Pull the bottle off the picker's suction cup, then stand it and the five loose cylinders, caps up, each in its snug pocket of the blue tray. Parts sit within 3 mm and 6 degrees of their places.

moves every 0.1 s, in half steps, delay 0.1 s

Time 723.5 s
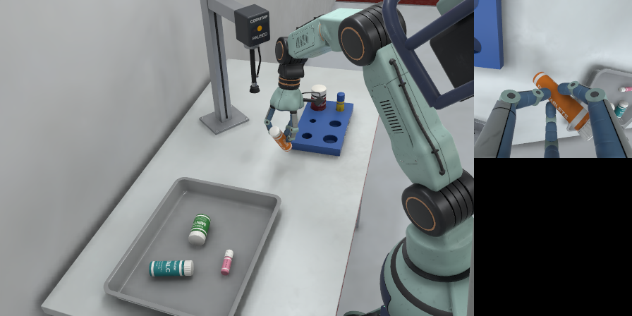C539 R522704532485596478441473424020t500488641i519507644m480507645e562605476

R542510565478522522500m523496488
R541510563480520524500
R541512563480520524500m524496488
R541514561480520524500t499500500i477498489
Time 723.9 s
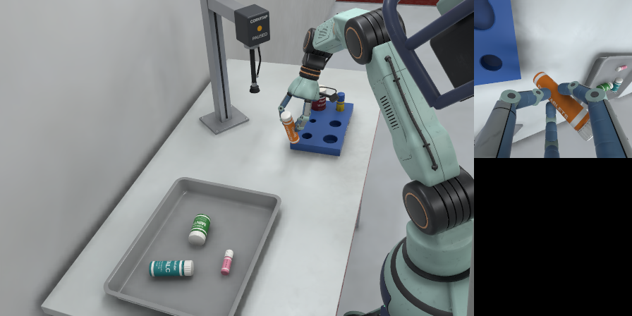C539 R531706548463586465437449442020t500488641i519507644m480507645e570616496

R543516559480518524500
R545516554480518524500
R544518548480518524500
R537520537484514519500t500499500i477498488
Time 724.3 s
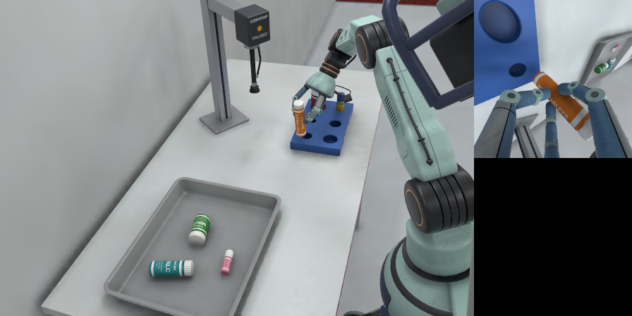C539 R539708559446574460440432458020t500487641i519507644m480507645e577626507

R528520526489510513500m525497487
R515514513495506508500
hold
hold
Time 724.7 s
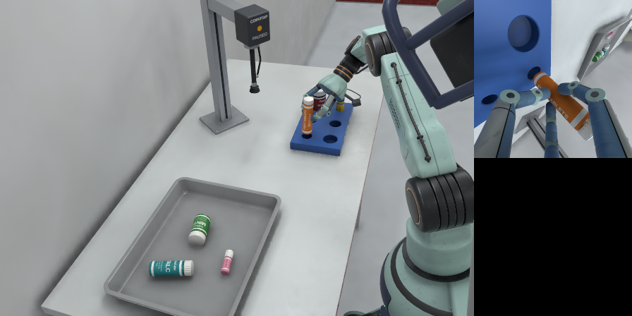C539 R545712565435563458445422469020t500487641i519507644m480507644e584635514

R500498500t500499501i476498488
R500500500
R498506500502500496500
R498514498503500494500
